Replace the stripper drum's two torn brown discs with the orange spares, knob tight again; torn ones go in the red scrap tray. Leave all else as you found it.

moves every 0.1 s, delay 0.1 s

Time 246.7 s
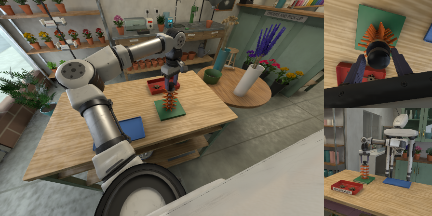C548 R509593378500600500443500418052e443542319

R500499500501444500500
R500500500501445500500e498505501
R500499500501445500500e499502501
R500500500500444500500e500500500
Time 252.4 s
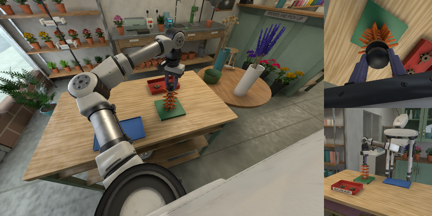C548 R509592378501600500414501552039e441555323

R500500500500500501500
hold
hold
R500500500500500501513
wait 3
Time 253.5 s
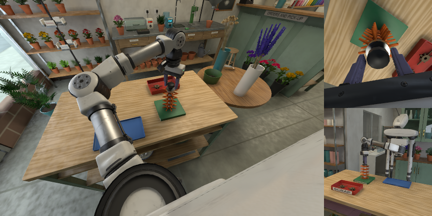C548 R509593378500600500405500532052e441553322

R500500500500445500500
R500500500500444500500
R500500500501444500500
R500500500501445500500
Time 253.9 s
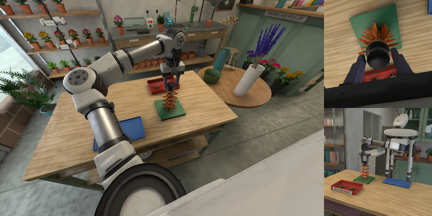C548 R509593378500600500411500455052e442548320

R500500500500445500500e502483494
R500500500500444500500
R500499500500444500500e500496498
R500499500500445500500
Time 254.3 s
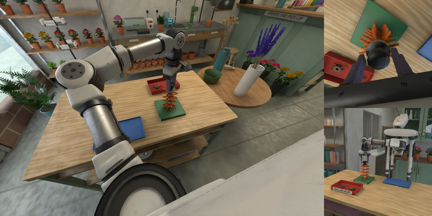C548 R509593378500600500471500404052e442543319

R500501500500445500500e500498499
R500500500501444501500e500502501
R500500500501444500500
R500500500501445500500e499504501
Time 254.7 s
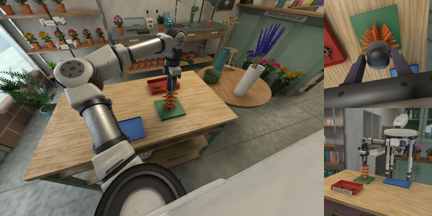C548 R509593378500600500549500413052e442542319

R500499500500445500500
R500500500500445500500e501499500
R500500500500444500500e500502501
R500500500500444500500
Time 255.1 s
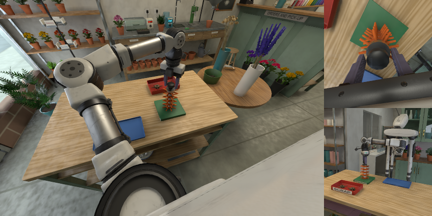C548 R509592378500600500597500474052e442543319

R500500500501444500500e500500500
R500499500501445501500e499503501
R500500500500445500500
R500500501500444500500e500500500
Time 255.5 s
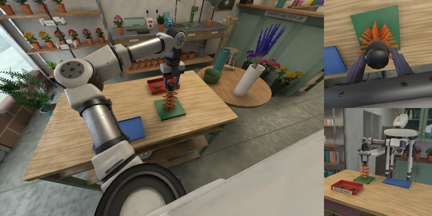C548 R509592378500600500585500552052e443542319

R500500500500444500500e500500500
R500500500500445500500e500503501
R500500500500448501500e500503501
R500500500500467501500
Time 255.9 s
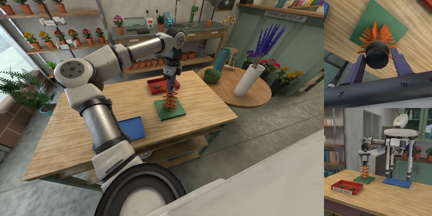C548 R509592378500600500513500599052e443543319

R500500500500487500500
hold
R500500500500500500460
R500500500500501500460
